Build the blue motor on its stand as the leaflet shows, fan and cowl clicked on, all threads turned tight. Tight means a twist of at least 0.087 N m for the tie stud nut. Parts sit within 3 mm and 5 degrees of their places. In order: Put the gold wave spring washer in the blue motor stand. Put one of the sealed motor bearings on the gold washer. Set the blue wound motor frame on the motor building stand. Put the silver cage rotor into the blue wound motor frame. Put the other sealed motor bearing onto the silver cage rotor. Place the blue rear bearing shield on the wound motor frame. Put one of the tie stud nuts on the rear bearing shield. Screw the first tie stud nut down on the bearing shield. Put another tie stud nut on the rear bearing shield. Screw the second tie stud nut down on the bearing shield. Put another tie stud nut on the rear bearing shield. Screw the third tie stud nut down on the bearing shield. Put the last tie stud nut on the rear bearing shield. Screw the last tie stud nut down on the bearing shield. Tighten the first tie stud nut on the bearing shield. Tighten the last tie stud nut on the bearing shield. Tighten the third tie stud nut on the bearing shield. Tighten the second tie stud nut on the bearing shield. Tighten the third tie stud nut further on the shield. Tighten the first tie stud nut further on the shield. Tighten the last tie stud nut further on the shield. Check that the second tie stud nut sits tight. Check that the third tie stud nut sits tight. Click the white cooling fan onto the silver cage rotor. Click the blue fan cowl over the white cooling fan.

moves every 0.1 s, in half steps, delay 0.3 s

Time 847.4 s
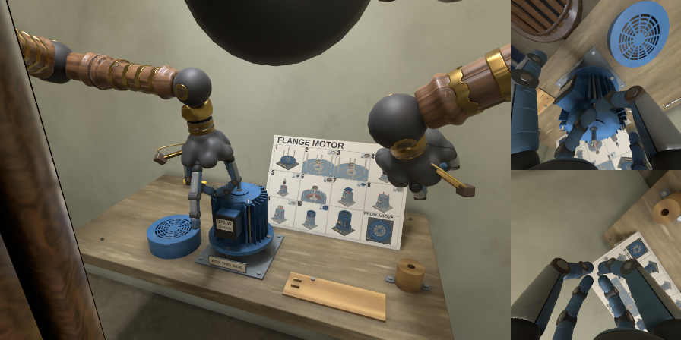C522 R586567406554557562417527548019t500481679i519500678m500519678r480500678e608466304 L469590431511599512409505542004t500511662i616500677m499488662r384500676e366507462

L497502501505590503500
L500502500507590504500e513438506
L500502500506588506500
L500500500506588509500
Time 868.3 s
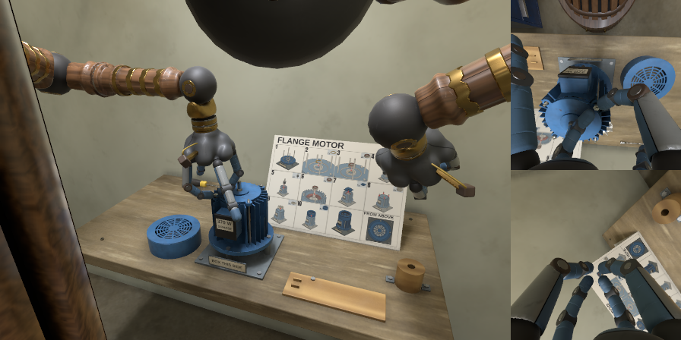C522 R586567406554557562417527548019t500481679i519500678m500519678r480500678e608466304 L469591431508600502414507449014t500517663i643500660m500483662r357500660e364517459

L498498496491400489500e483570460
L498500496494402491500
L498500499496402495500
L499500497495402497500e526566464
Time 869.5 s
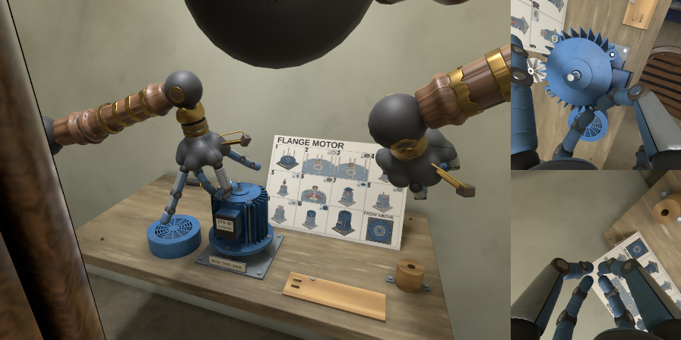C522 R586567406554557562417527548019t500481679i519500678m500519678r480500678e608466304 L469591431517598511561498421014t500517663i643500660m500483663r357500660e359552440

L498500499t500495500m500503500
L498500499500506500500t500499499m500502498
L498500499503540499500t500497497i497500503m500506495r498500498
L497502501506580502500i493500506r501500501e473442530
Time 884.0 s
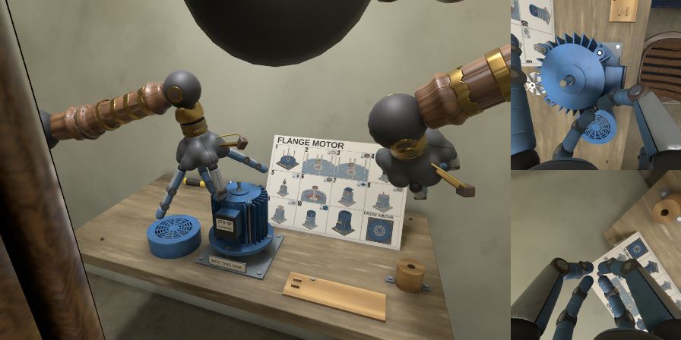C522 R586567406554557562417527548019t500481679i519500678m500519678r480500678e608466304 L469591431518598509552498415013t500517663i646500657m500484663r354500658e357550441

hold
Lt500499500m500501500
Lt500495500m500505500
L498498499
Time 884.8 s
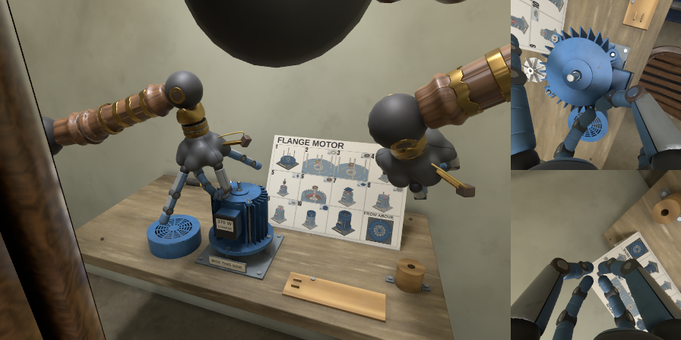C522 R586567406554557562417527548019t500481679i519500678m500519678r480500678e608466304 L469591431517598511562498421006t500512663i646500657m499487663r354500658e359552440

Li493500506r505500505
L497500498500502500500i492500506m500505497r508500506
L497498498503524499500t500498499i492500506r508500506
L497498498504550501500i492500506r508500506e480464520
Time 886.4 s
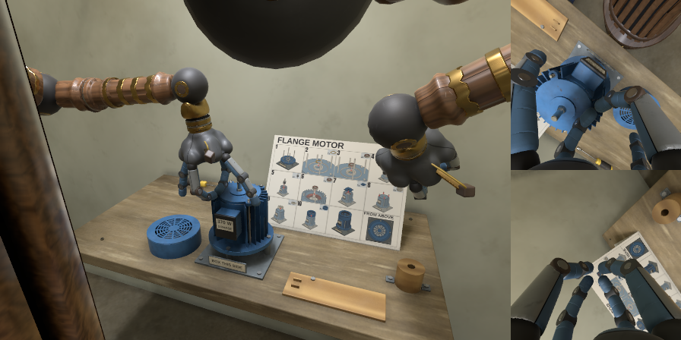C522 R586567406554557562417527548019t500481679i519500678m500519678r480500678e608466304 L469591430513599499445506416004t500511662i617500676m500488662r382500677e357527454

hold
hold
hold
hold
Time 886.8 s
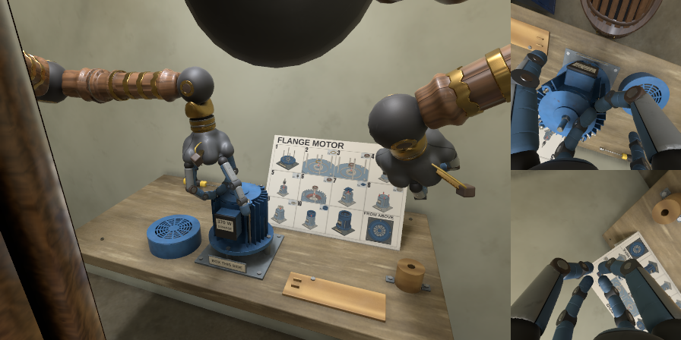C522 R586567406554557562417527548019t500481679i519500678m500519678r480500678e608466304 L469591430509600500426507433004t500511662i616500677m500488662r384500677e361520458

Lt500492495i502500499m499511492r498500499
L499500502500502500500t500488491i506500497m499517486r494500497
L499500502502508501500t500488490i508500496m500518485r492500496
L500500500502514501500t500487489i508500496m500519484r492500496
L500500500504516501500m499520483r494500497
L500500500504516501500t500486489i503500498
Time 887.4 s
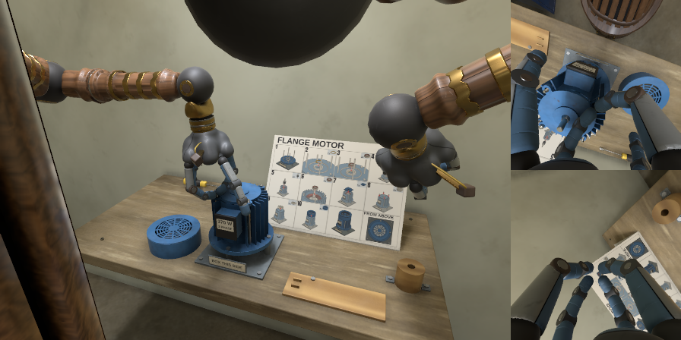C522 R586567406554557562417527548019t500481679i519500678m500519678r480500678e608466304 L469591430509600499426507434003t500511662i618500676m500488663r382500676e362520458

L499502502503518502500t500486488m500521482
L499502502503518502500
L499502502504516501500t500485487m499522480
L500502500504516501500
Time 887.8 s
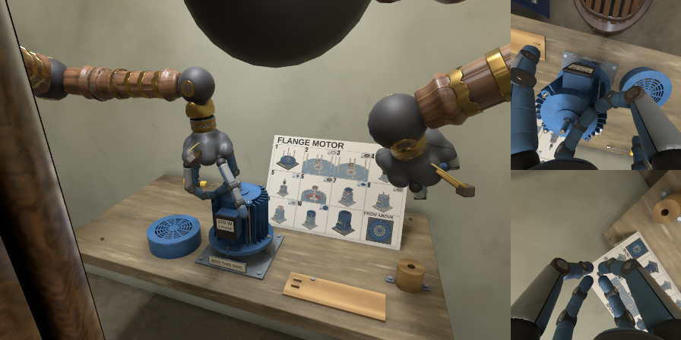C522 R586567406554557562417527548019t500481679i519500678m500519678r480500678e608466304 L469591430508600501419507442003t500511662i625500672m500488663r374500672e363518459

L500502500503518502500t500484486i499500501m500524479
L499502502503518502500
L499502502504518501500t500483485i498500501m500525477e508484506
L500504500504518501500
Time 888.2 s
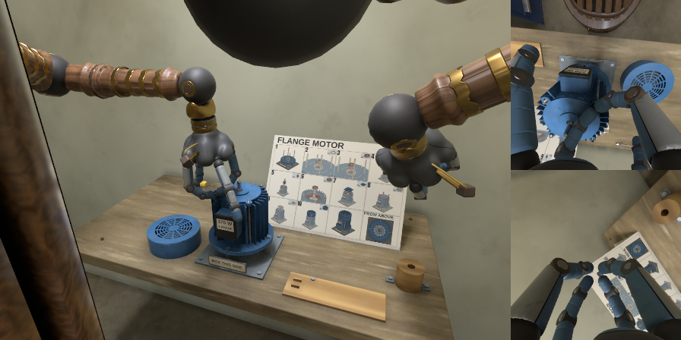C522 R586567406554557562417527548019t500481679i519500678m500519678r480500678e608466304 L469591430507600502412507454003t500511662i626500672m500488662r373500672e364516460

L500504500504518501500t500482484i498500501m499526476r501500500
L499504502504518501500
L500504500504518501500t500481483i498500501m500527474r502500501
L500504500503516502500i498500501m500528474r504500502
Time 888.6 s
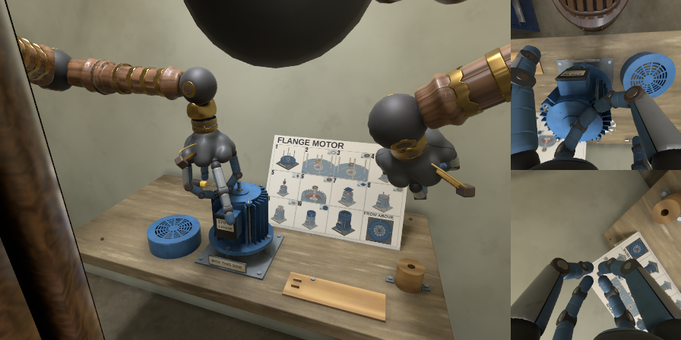C522 R586567406554557562417527548019t500481679i519500678m500519678r480500678e608466304 L469591430506600504406507466003t500511663i624500673m500488662r373500672e366513461

L499504502502516501500
L500504500503518499500t500480482i498500501m500529472r504500502
L500504500504518501500
L500504500504518501500t500479481i498500501m500530471r502500501
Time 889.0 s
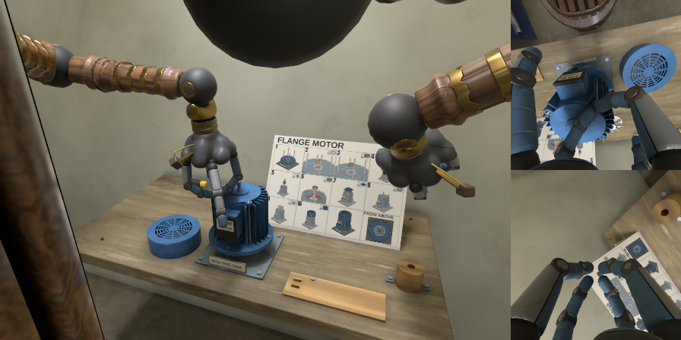C522 R586567406554557562417527548019t500481679i519500678m500519678r480500678e608466304 L469591430506600506402507479003t500511663i623500674m500488662r376500673e367511462

L500504500504518501500
L500504500504518501500t500478479i497500501m500531469r502500501
L500504500504518501500e507486504
L500504500503518499500i498500501m500532468r503500501
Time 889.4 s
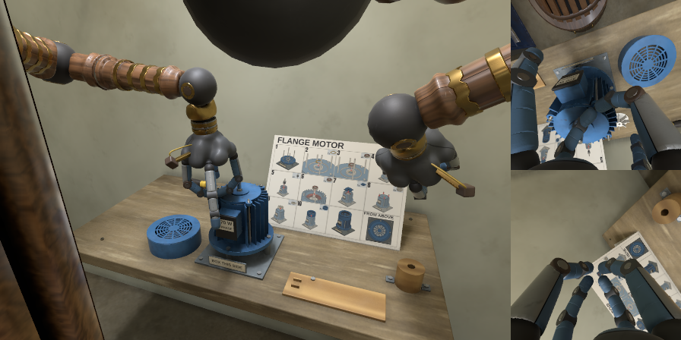C522 R585567406554557562417527548019t500481679i519500678m500519678r480500678e608466304 L469591430506600507401507492003t500511663i621500674m500488662r379500675e368509462

L500504500503518499500
L500504500504518501500t500477478i498500501m500532466r502500501
L502504501504518501500
L502504501503518499500
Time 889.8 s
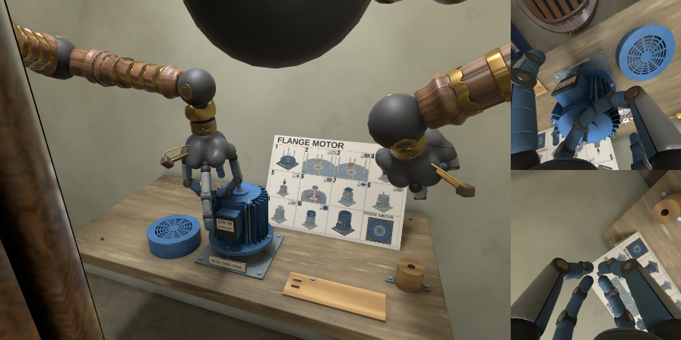C522 R586567406554557562417527548019t500481679i519500678m500519678r480500678e608466304 L469591430507599509400506505003t500511663i618500676m500488662r381500676e369506463

L500504500504518498500
L500504500504518498500
L502504501504518501500
L502504501504518501500
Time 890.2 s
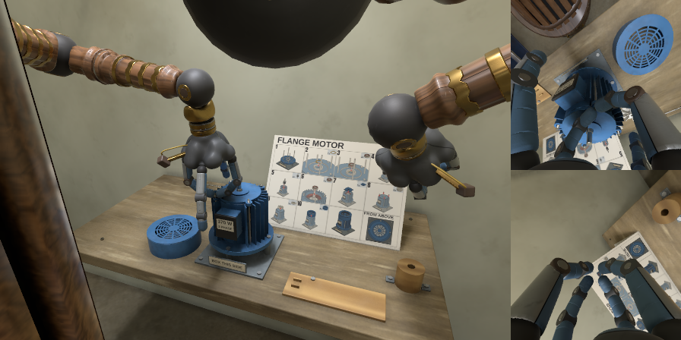C522 R585567406554557562417527548019t500481679i519500678m500519678r480500678e608466304 L469591430508599510402506519003t500511663i617500676m500488662r383500677e369504463

L502504501503520499500
L502504501503520499500
L502504501506524499500e502480504
L502504501506532499500
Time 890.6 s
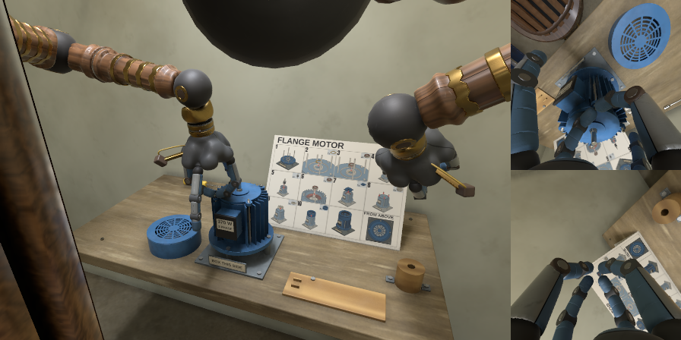C522 R585567406554557562417527548019t500481679i519500678m500519678r480500678e608466304 L469591430509599512405505531004t500511663i616500676m500488662r383500677e369502464

L502504501506534499500
L502504501504534501500
L502504501503534499500
L502504501504536498500
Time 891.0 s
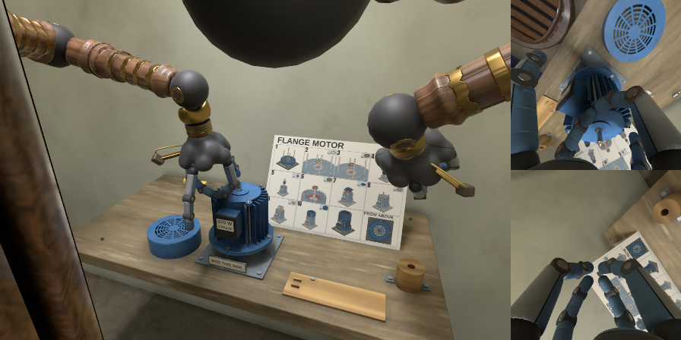C522 R585567406554557562417527548019t500481679i519500678m500519678r480500678e608466304 L468591430512598513412504548004t500511663i616500676m499488662r383500677e369498464

L502504501504536498500
L503504502503534499500
L503504502503534499500
L503504502503536499500t500476476i499500501m504533466r501500500e502476501
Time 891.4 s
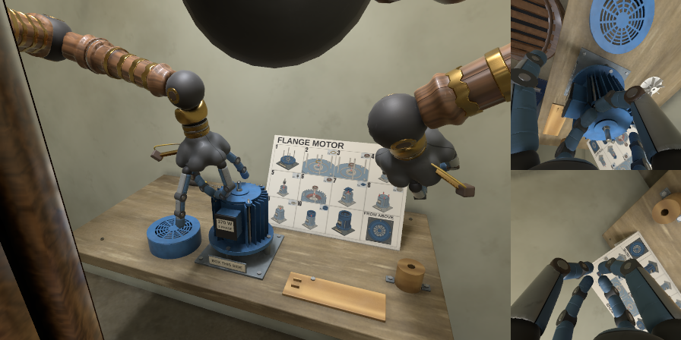C522 R585567406554557562417527548019t500481679i519500678m500519678r480500678e608466304 L468591430515598512427503569004t500512663i616500676m498488663r383500677e367494464

L503504502503536499500
L504504501503534499500
L504504501503534499500
L504504501502534501500
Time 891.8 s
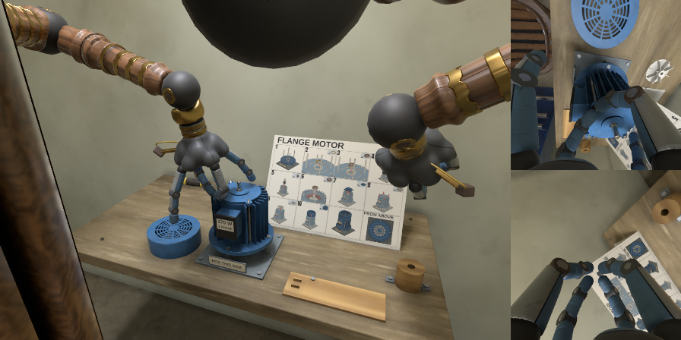C522 R585567406554557562417527548019t500481679i519500678m500519678r480500678e608466304 L468591430518598510447501585005t500512663i616500677m496488663r384500677e366489464

L504504501503534502500
L504504501503534502500m507533466e515476503
L504504501502534501500
L504504501502534501500
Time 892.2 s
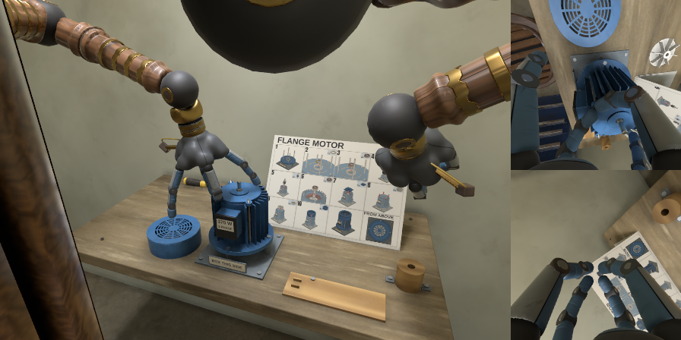C522 R585567406554557562417527548019t500481679i519500678m500519678r480500678e608466304 L468591431520598507470499595004t500511663i616500677m496488663r384500677e366484464

L503504499502534501500t499477478
L501504498503530502500
L501504498502518501500
hold
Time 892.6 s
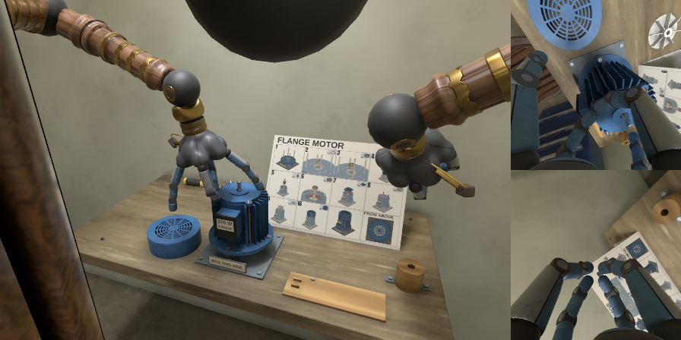C522 R585567406554557562417527548019t500481679i519500678m500519678r480500678e609466305 L469591431519598504495497600003t500511662i616500677m496488663r384500677e367479464

L499506497500502500500
hold
Lt499477478m508533466
Lt499477478
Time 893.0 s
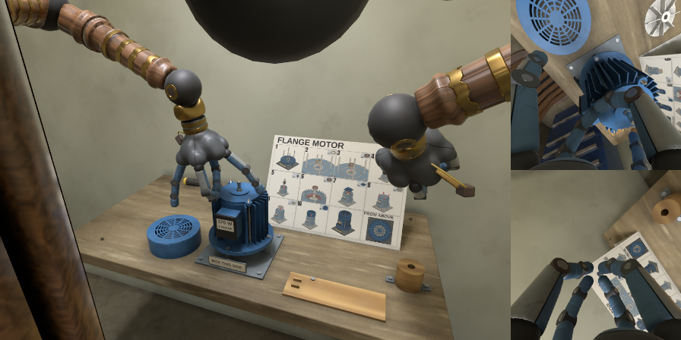C522 R586567406554557562417527548019t500481679i519500678m500519678r480500678e608466305 L469591431519598502509497600003t500511662i616500677m496488663r384500677e369476464

L498500499500500500500t499478478
Lt499478478
L498500499t498478477m508533465
Lt498478478
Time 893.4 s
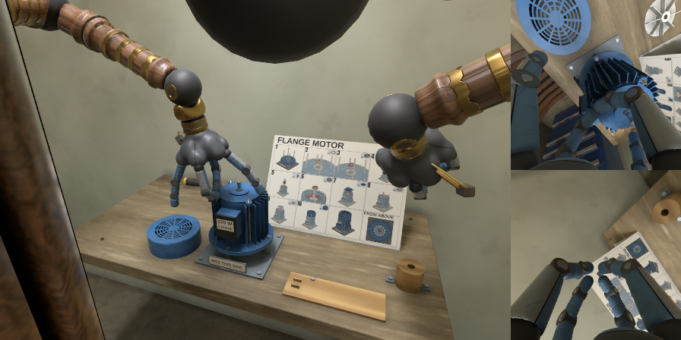C522 R586567406554557562417527548019t500481679i519500678m500519678r480500678e608466304 L469591431519598502509497600003t500511663i616500677m496488663r384500677e369476464

L497498498500500500500t498478478
Lt498478478
Lt498478478
Lt498478478m509533465
Lt498481482m505529471
Lt499492494m503512491
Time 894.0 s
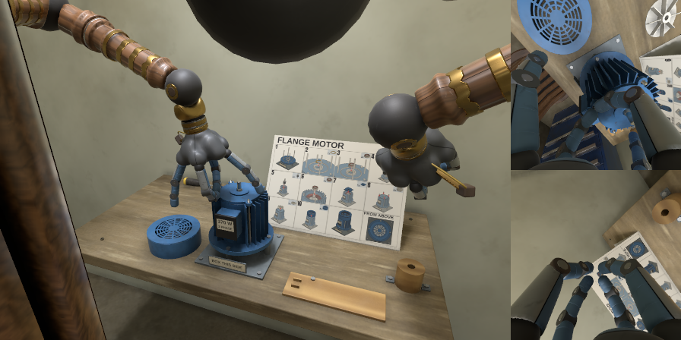C522 R586567406554557562417527548019t500481679i519500678m500519678r480500678e608466304 L469591431519598501508497600003t500511663i616500677m497488663r384500677e368476464

Lt500501500m500499500
hold
Lt500502500m500498500
L498500499t500503500m500497500
Lt500506500i510500495m501494500r490500495
Lt500509500i517500491m502492500r483500491
Li517500490m503493500r483500490
Li516500489r484500490
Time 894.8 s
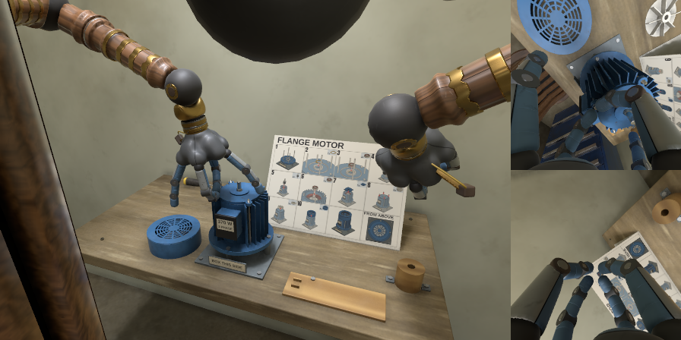C522 R586567406554557562417527548019t500481679i519500678m500519678r480500678e608466304 L469591431519598501509497600008t500513663i616500677m497486663r384500677e368476464

Li514500489r487500491
Li511500491r490500492
Li507500494r494500494
Li504500497r496500496
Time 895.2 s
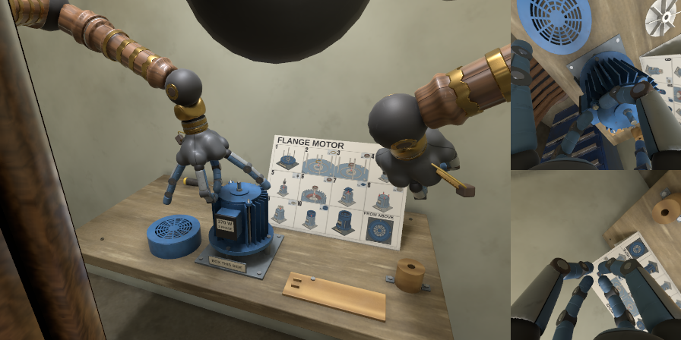C522 R586567406554557562417527548019t500481679i519500678m500519678r480500678e608466304 L469591431519598501509497600024t500522663i636500665m500479663r363500665e369476464

hold
hold
L498470499500502500500t500499499m500502499
L491446499500500500500t500496497i496500503m500507496r502500502
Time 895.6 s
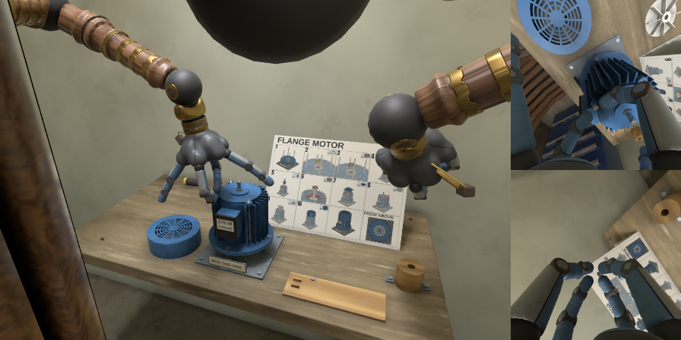C522 R586567406554557562417527548019t500481679i519500678m500519678r480500678e608466304 L469591431519598501509497600024t500522663i646500657m500478663r355500658e369476464

L457456507499486502500t500499499i499500500m500502498r500500501
L416484519495468504500t500496498i496500503m500507496r503500503e421478479
L384516526492456504500t500501502i503500498m500498503r499500499e397498470
L368540533491450506500t500499500i500500501m500502500r501500501e383516463
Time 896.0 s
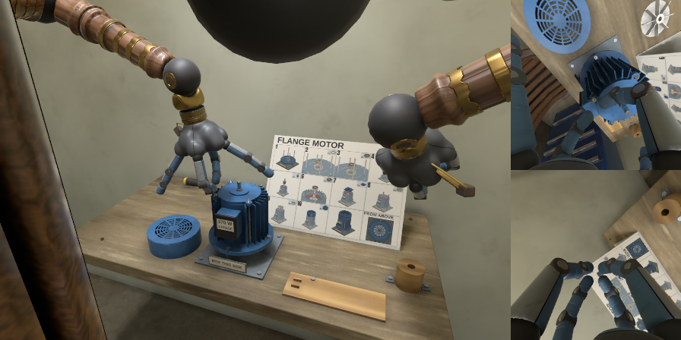C522 R586567406554557562417527548019t500481679i519500678m500519678r480500678e608466304 L467584431518598502508497600018t500519661i644500659m500482661r355500658e367472464

L365550533491448506500t500502502i502500498m500496503r498500498e386524455
L365550533493448507500t500501501e390520449
L366550532494448508500i502500498e398520444
L368550530494448508500i503500497e407518441
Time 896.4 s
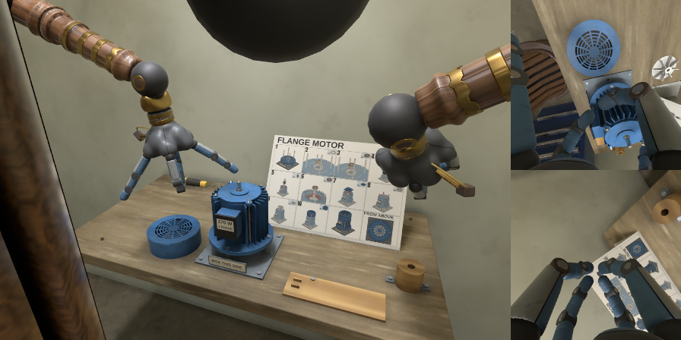C522 R585567406554557562417527548019t500481679i519500678m500519678r480500678e608466305 L442589437514599501474502597016t500519662i645500658m500483661r355500658e345471457

L368550533494448508500i503500497
L368550533496448509500i505500496
L366550532497448508500i505500496
L370554529497450508500e437516439
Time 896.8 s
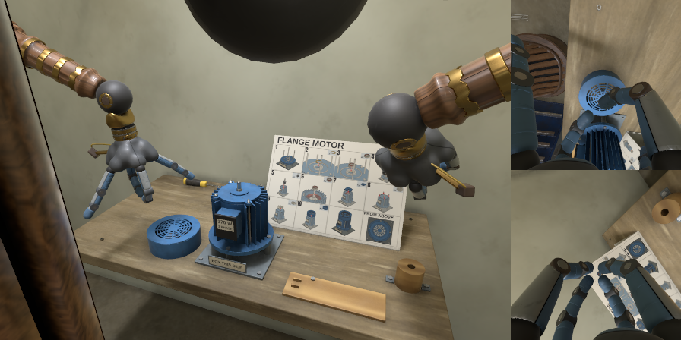C522 R585567406554557562417527548019t500481679i519500678m500519678r480500678e608466304 L413600445509600501439505579020t500520663i642500661m500480663r354500658e321475444

L387566526499456509500
L414576522500466507500i501500499
L450574515501480506500
L478560505501492503500e492564487
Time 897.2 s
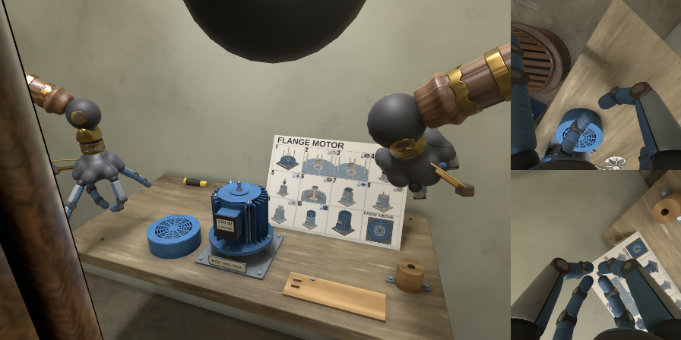C522 R585567406554557562417527548019t500481679i519500678m500519678r480500678e608466304 L384612452503600500413503549020t500520663i646500658m500480663r354500657e303479429

L496534499502498501500e497550491
hold
hold
L502498497
